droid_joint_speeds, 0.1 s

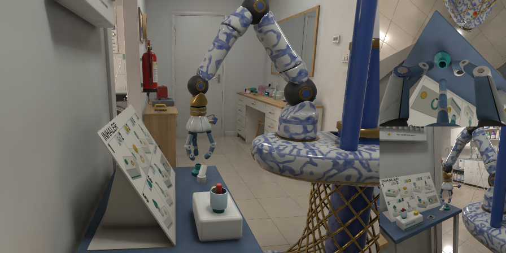R joints -6 27 9 122 -6 32 -92, 431 88 77, -1 1 -100, -35 94 1, 43, tips 0 -29 146, 25 15 146, -26 15 146. Torso joints 539. Base. Camera 380 1028 390, 9 -97 -21, -100 -9 0

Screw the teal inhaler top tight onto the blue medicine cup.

[-0.01, 0.11, -0.02, -0.02, -0.03, -0.08, 0.02, 0.71, 0.000, 0.025, 0.000, -0.016, -0.008, 0.000, 0.017, -0.010, 0.000, -0.001, 0.000, 0.000, 0.00]
